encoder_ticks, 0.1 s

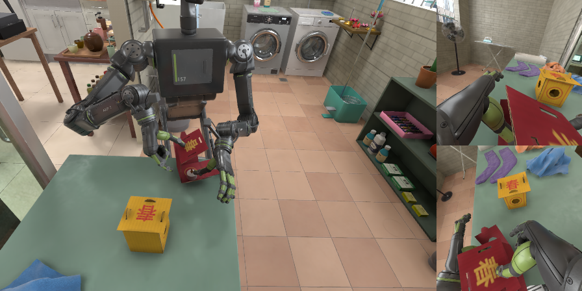R joints 42 44 -35 129 51 -91 116, 454 -125 109, 13 73 -67, 72 -53 -44, 52, tips 15 1 125, 15 92 125, 6 43 74, -10 40 66, -21 39 60. L joints 24 6 -36 104 -1 -51 72, 555 -52 54, 38 -70 -61, -93 -27 -27, 96, tips 15 37 106, 21 -129 107, 4 -130 108, -13 -130 104, -30 -124 85. Torso joints 333. Base. Camera 1010 -165 619, -73 24 -64, 26 96 6
2526,2551,1653,3511,2630,1012,3368,52,15,1,125,15,92,125,6,43,74,-10,40,66,-21,39,60,2323,2118,1638,3230,2041,1470,2872,96,15,37,106,21,-129,107,4,-130,108,-13,-130,104,-30,-124,85,333,0,0,2048

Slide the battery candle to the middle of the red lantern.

2525,2550,1653,3511,2629,1012,3368,51,15,1,125,15,92,125,6,43,74,-10,40,66,-21,39,59,2314,2108,1621,3232,1972,1449,2944,96,15,37,106,21,-129,107,4,-130,108,-13,-130,105,-30,-125,84,333,0,0,2048
